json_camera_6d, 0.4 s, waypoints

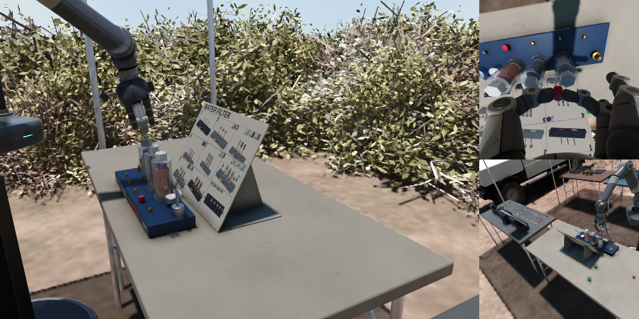R -314 -98 1255, 16 90 41, -29 -35 89, 11, tips 0 -20 157, 30 95 176, 0 15 159, -30 95 176. Base. Camera 518, -2 -95 -31
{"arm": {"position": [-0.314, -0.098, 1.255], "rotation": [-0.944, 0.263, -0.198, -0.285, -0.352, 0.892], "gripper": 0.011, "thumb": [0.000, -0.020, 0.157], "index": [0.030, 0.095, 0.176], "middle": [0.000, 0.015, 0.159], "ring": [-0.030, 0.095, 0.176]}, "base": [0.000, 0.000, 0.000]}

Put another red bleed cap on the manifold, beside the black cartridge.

{"arm": {"position": [-0.332, -0.074, 1.199], "rotation": [-0.874, 0.316, -0.369, -0.465, -0.322, 0.825], "gripper": 0.000, "thumb": [0.000, -0.003, 0.147], "index": [0.030, 0.095, 0.176], "middle": [0.000, -0.012, 0.142], "ring": [-0.030, 0.095, 0.176]}, "base": [0.000, 0.000, 0.000]}
